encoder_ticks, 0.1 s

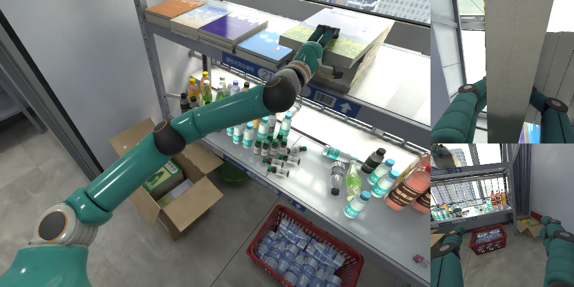R joints -12 15 56 138 120 -51 32, 331 -387 768, 91 41 -7, 40 -91 -8, 126, tips 0 -75 146, 12 74 147, -12 74 147. L joints 135 62 -57 56 2 -60 61, 823 424 1223, 80 57 18, 16 9 -98, 18, tips 0 32 146, 12 -3 144, -12 -3 144. Torso joints 229. Base. Camera 413 -69 1477, 15 65 -74, 97 -25 -2
1912,2219,2683,3617,3415,1463,2407,126,0,-75,146,12,74,147,-12,74,147,3581,2748,1401,2681,2072,1366,2746,18,0,32,146,12,-3,144,-12,-3,144,229,0,0,2048

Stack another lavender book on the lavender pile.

1912,2218,2683,3617,3415,1463,2406,126,0,-75,146,12,74,147,-12,74,147,3575,2753,1402,2691,2073,1361,2746,5,0,26,144,12,1,143,-12,1,143,229,0,0,2048
